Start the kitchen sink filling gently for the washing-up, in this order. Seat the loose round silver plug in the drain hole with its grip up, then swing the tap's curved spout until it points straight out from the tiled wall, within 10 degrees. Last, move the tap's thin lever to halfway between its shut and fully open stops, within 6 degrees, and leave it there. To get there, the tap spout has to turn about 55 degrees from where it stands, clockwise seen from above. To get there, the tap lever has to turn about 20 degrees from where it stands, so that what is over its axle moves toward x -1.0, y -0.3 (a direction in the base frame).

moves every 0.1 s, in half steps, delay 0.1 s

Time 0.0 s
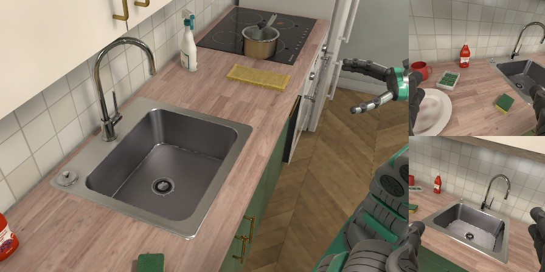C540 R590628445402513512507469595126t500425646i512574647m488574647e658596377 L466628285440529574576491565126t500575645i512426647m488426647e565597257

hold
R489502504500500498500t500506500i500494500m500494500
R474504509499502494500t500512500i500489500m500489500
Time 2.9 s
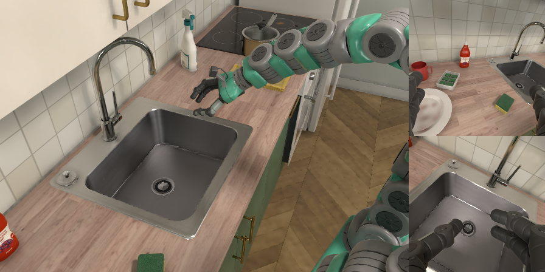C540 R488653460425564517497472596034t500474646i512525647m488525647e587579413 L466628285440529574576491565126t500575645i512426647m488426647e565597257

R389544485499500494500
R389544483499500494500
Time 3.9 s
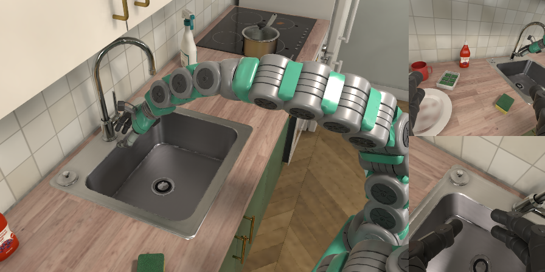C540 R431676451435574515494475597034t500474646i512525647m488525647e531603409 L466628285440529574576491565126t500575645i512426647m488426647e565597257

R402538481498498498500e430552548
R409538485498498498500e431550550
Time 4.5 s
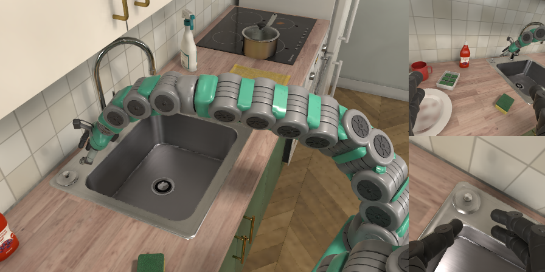C540 R404687446439578514492476597034t500474646i512525647m488525647e509622422 L466628285440529574576491565126t500575645i512426647m488426647e565597257

R431528489498500498500e433566509
R444524493498500498500e444566505
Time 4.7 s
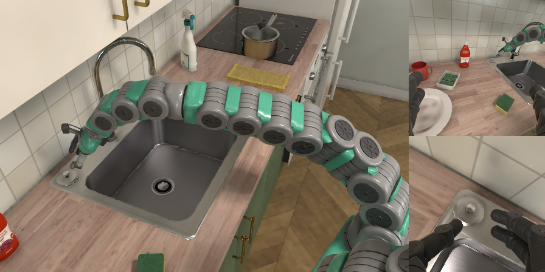C540 R396690445440579513491477597034t500474646i512525647m488525647e502628425 L466628285440529574576491565126t500575645i512426647m488426647e565597257

R460520496e458560504
R480508498502502500500 L500500500
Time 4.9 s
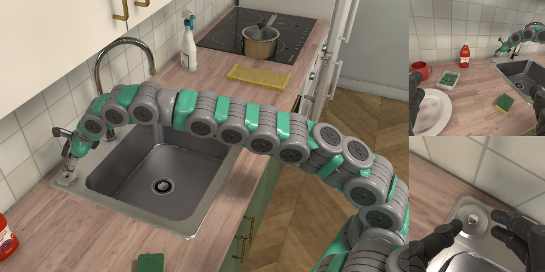C540 R391693444441580513491478597034t500474646i512525647m488525647e495635426 L466628285440529574576491565126t500575645i512426647m488426647e565597257

hold
hold
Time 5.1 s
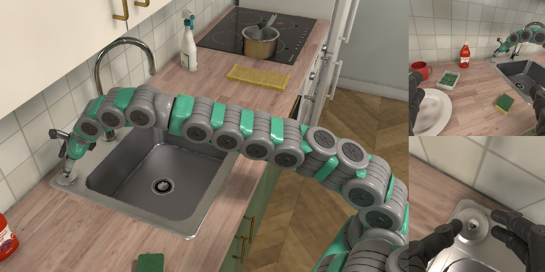C540 R389694444442580513491478597034t500474646i512525647m488525647e493640426 L466628285440529574576491565126t500575645i512426647m488426647e565597257

hold
R496516501
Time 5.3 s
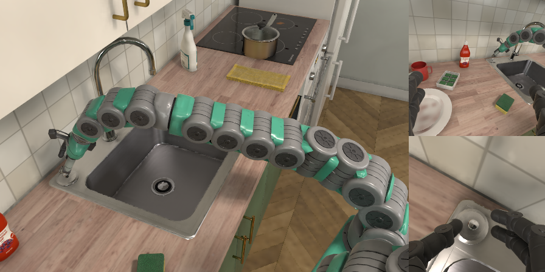C540 R389693444442580514492477597034t500474646i512525647m488525647e493640426 L466628285440529574576491565126t500575645i512426647m488426647e565597257

R491534502
R489546502
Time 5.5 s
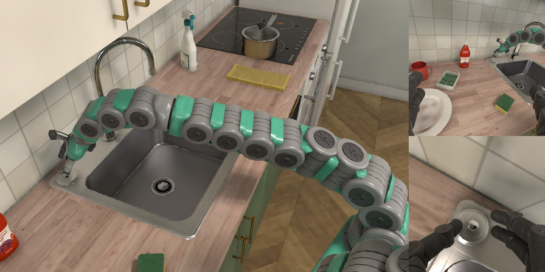C540 R389695444441580514492477597034t500474646i512525647m488525647e493640426 L466628285440529574576491565126t500575645i512426647m488426647e565597257

R489548502
R494542501
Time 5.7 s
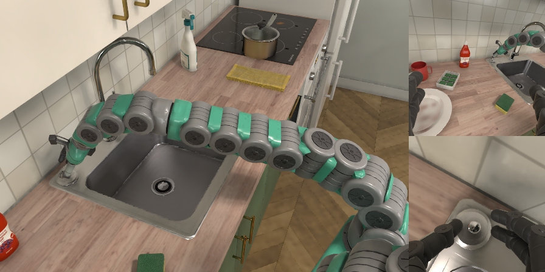C540 R387701444442580514492477597034t500474646i512525647m488525647e491645426 L466628285440529574576491565126t500575645i512426647m488426647e565597257

R496532499
R498516500
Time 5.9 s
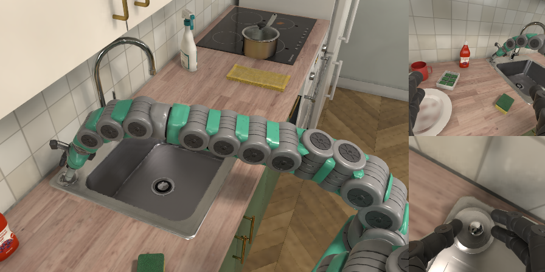C540 R387704444442580514492477597034t500474646i512525647m488525647e491646426 L466628285440529574576491565126t500575645i512426647m488426647e565597257

hold
hold
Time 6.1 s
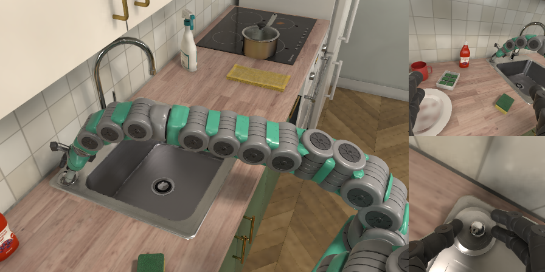C540 R387705444441580514492477597034t500474646i512525647m488525647e490647426 L466628285440529574576491565126t500575645i512426647m488426647e565597257

Rt500504500i500497500m500497500
Rt500506500i500494500m500494500
Rt500506500
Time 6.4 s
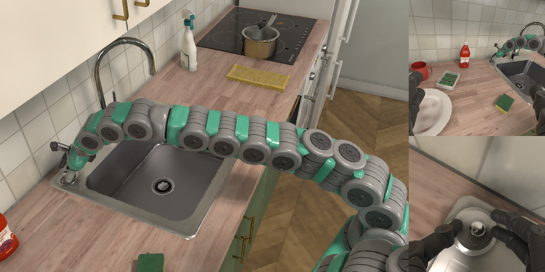C540 R387705444441580514492477597033t500475646i512525647m488525647e490647426 L466628285440529574576491565126t500575645i512426647m488426647e565597257

Rt500506500i500494500m500494500
Rt500506500i500494500m500499500
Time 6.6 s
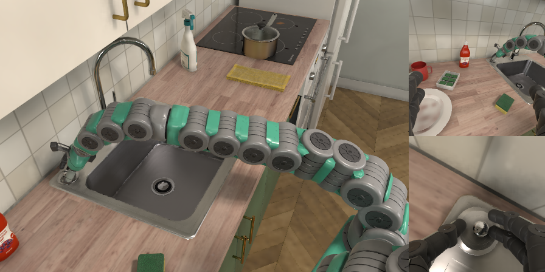C540 R387706444441580514492477597025t500479646i512521647m488521647e490647426 L466628285440529574576491565126t500575645i512426647m488426647e565597257

Rt500506500i500494500
Rt500506500i500494500
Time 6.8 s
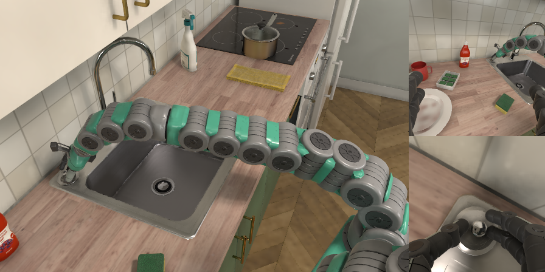C540 R387706444441580514492477597019t500482646i512518647m488519647e490647426 L466628285440529574576491565126t500575645i512426647m488426647e565597257

Ri500494500
Rt500506497i500495498m500493498
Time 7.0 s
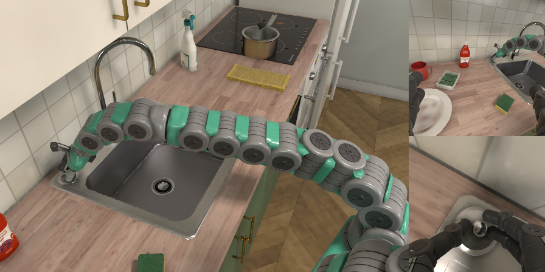C540 R387706444441580514492477597015t500486646i512514647m488520647e490647426 L466628285440529574576491565126t500575645i512426647m488426647e565597257

Rt500511494i500492496m500487496
R500498500
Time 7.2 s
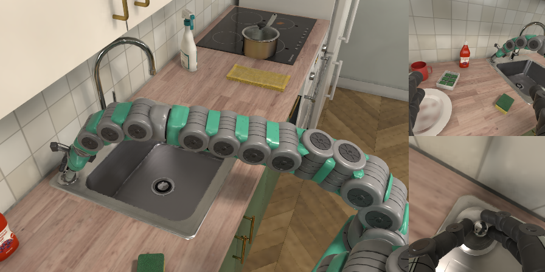C540 R387706444441580514492477597012t500487646i512512647m488520647e490647426 L466628285440529574576491565126t500575645i512426647m488426647e565597257

R500488500t500511495
R502476500m500488496
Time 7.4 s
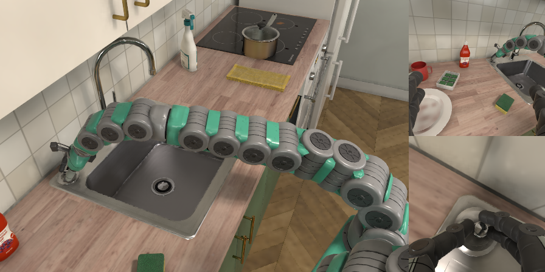C540 R387705444441580514492477597009t500489644i512510645m488519647e490647426 L466628285440529574576491565126t500575645i512426647m488426647e565597257

R511462504t500510496i500496499
R523456508
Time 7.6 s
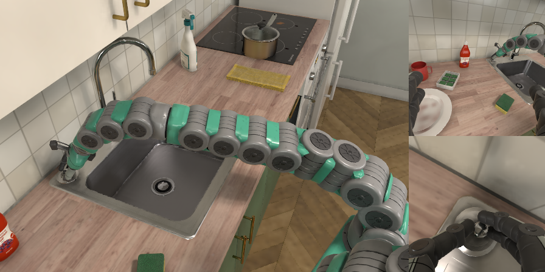C540 R387703444442580514492477597008t500489644i512509645m488519647e491646426 L466628285440529574576491565126t500575645i512426647m488426647e565597257

R535458517
R543466521
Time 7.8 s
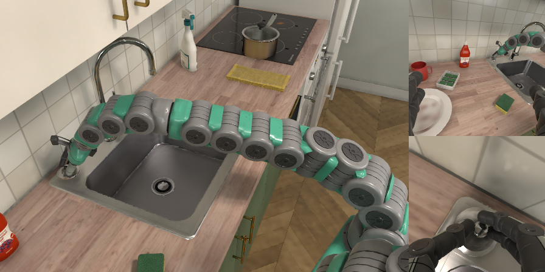C540 R389699445441580514492477597008t500489644i512509645m488519647e493641426 L466628285440529574576491565126t500575645i512426647m488426647e565597257

R539478518t500512495i500496498m500486495
R526484513t500510496i500497499m500487496
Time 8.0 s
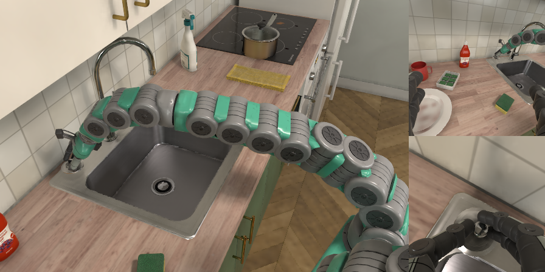C540 R394696447441580514492477597008t500489645i512509645m488519647e497634427 L466628285440529574576491565126t500575645i512426647m488426647e565597257

R513496509
R506498503
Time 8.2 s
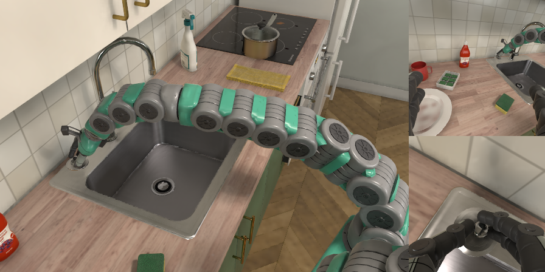C540 R397694449441580514492477597008t500489645i512509645m488519647e500630427 L466628285440529574576491565126t500575645i512426647m488426647e565597257

hold
hold
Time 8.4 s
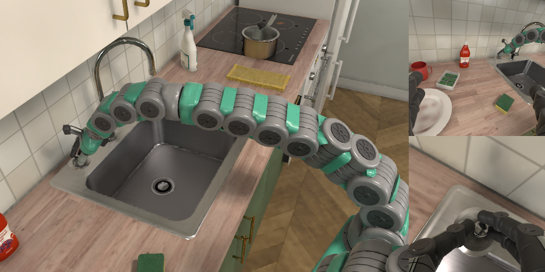C540 R397694449441580514492477597008t500489645i512509645m488519647e500630427 L466628285440529574576491565126t500575645i512426647m488426647e565597257

R513500505
R532502512500502500500
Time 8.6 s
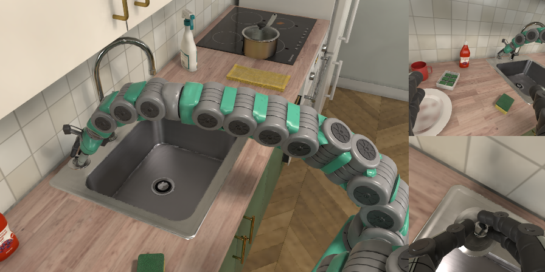C540 R397694449441580514492477597008t500489645i512509645m488519647e500630427 L466628285440529574576491565126t500575645i512426647m488426647e565597257

R560506526502506500500e544460492
R581512536502508500500
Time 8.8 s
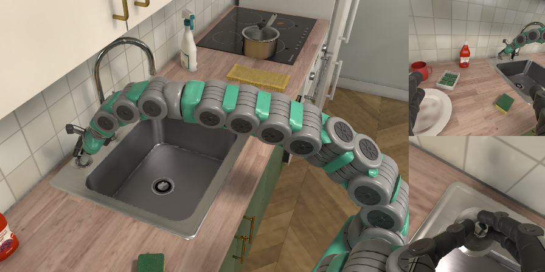C540 R400694450441580514492477597008t500489645i512509645m488519647e502627426 L466628285440529574576491565126t500575645i512426647m488426647e565597257

R598524543502512498500i500498499
R598530541502512498500t500512495i500497499m500485495
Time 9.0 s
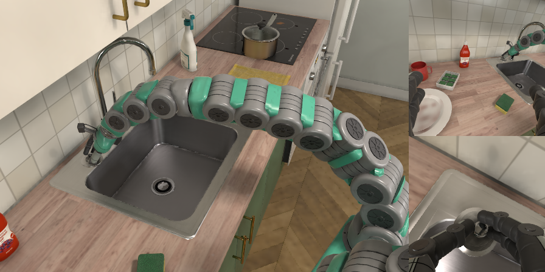C540 R408695453441579516495476597008t500489645i512509645m488519647e508622425 L466628285440529574576491565126t500575645i512426647m488426647e565597257

R596542541504512499500t500513494i500496498m500484494
R592556538504510499500t500514493i500494498m500483493 L500500500
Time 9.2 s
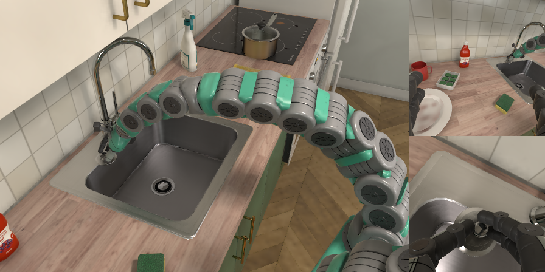C540 R419698458442579520499475597008t500489645i512509645m488519647e513618423 L466628285440529574576491565126t500575645i512426647m488426647e565597257

R587564535504510499500
R581576532504510499500i500495498m500482493
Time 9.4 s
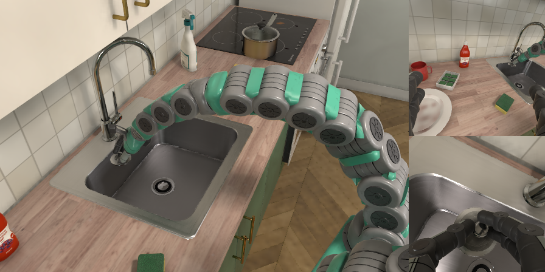C540 R428703462442578523503474597007t500489645i512509645m488519647e518616423 L466628285440529574576491565126t500575645i512426647m488426647e565597257

R574584529505512497500
R570588528502512498500
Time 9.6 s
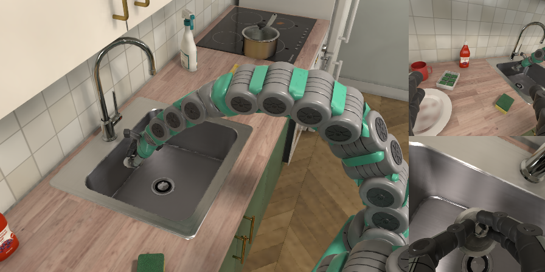C540 R437711466443578526506473596007t500489644i512508645m488519647e521617424 L466628285440529574576491565126t500575645i512426647m488426647e565597257

R564586529504510499500
R564588529504510499500t500511495i500499500m500484494
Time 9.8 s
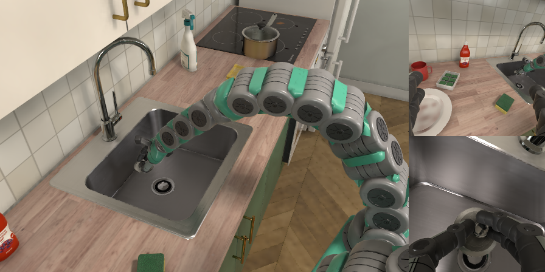C540 R446722469445578529511472595007t500489644i512507645m488519647e522622429 L466628285440529574576491565126t500575645i512426647m488426647e565597257

R549580520t500510496i500501501m500485495
R536578513502506498500t500511495i500499500m500484494
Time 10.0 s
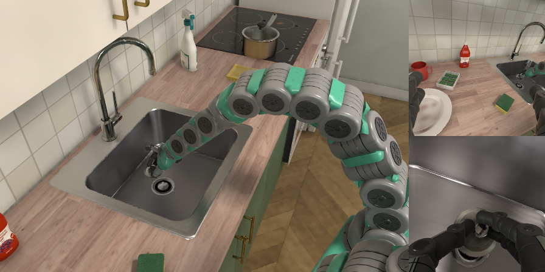C540 R451728472446578532513470595007t500489644i512507645m488519647e522624430 L466628285440529574576491565126t500575645i512426647m488426647e565597257

R517568507t500509496i500501500m500486495
R508564502500502500500t500510496i500499500m500485495
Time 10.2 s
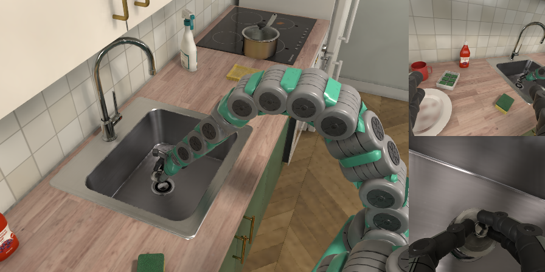C540 R455736473446578533515470594007t500489645i512508645m488519647e522629434 L466628285440529574576491565126t500575645i512426647m488426647e565597257

R502548500t500509496i500501500m500486495
R500532498
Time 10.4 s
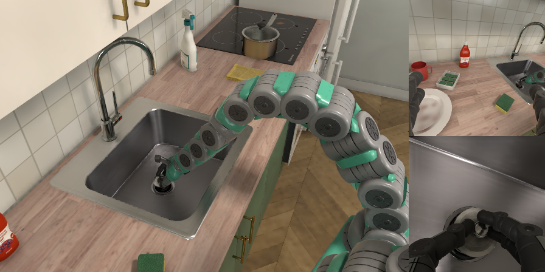C540 R456745473447578534516470594007t500489645i512508645m488519647e520636437 L466628285440529574576491565126t500575645i512426647m488426647e565597257

R500524498
R500522500
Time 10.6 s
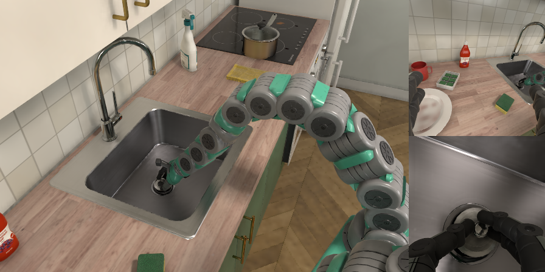C540 R456747473447578534516470594008t500489645i512509645m488519647e520637437 L466628285440529574576491565126t500575645i512426647m488426647e565597257

R500520500
R502520500
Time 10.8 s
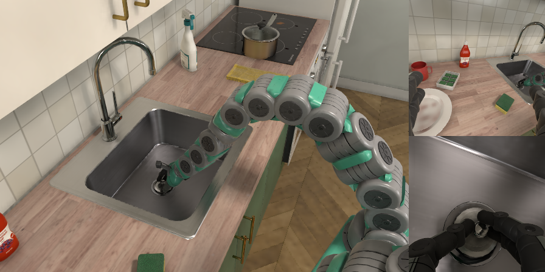C540 R456749473446577534516470594007t500489645i512509645m488519647e519639438 L466628285440529574576491565126t500575645i512426647m488426647e565597257

Rt500510496i500498500m500483494
R502512500t500513495i500492497m500485496
